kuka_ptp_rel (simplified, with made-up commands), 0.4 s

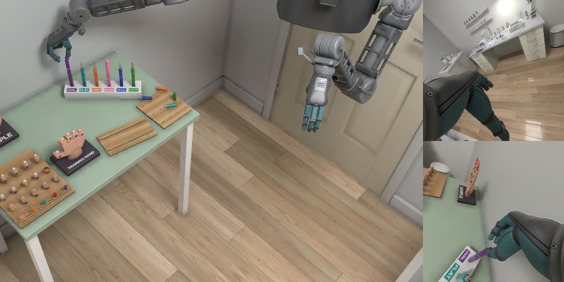R joints -16 62 42 40 52 -51 5, 213 -942 946, -3 7 -100, 39 -92 -8, 17, tips 15 32 124, 23 64 125, 6 64 125, -10 40 66. L joints 25 -9 -37 120 -16 -115 29, 460 -5 1137, 0 0 -100, -100 0 0, 96, tips 15 12 123, 21 -106 124, 4 -106 125, -13 -107 122. Torso joints 466. Base. Camera 1638 -170 2301, -65 -7 -76, -19 98 7

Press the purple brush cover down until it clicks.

R: PTP_REL {A1 -1.21, A2 0.79, A3 1.73, A4 1.30, A5 0.04, A6 -1.32, A7 0.30}
R: GRIP(20.6)
R: SET_thumb({thumb_x 0.8, thumb_y -1.2, thumb_z 0.4})
L: PTP_REL {A1 0.00, A2 -0.17, A3 -0.14, A4 -0.26, A5 -0.07, A6 0.19, A7 0.20}
